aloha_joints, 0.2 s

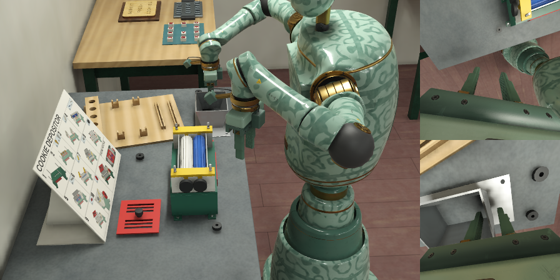R joints 79 80 -93 116 -127 86 13, 379 -396 55, 0 1 -100, 0 -100 -1, 32. L joints 169 78 -134 130 163 -129 65, 312 348 327, -1 1 -100, -52 -85 0, 42. Torso joints 326. Base. Camera 411 1494 1125, -1 -83 -56, -100 3 -2
[2.951, 1.359, -2.337, 2.269, 2.853, -2.255, 1.131, 0.39, 1.374, 1.388, -1.619, 2.017, -2.220, 1.502, 0.229, 0.29, 0.326, 0.000, 0.000, 0.000]

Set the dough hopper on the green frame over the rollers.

[2.951, 1.359, -2.337, 2.269, 2.853, -2.255, 1.131, 0.39, 1.374, 1.387, -1.620, 2.014, -2.219, 1.501, 0.219, 0.00, 0.326, 0.000, 0.000, 0.000]
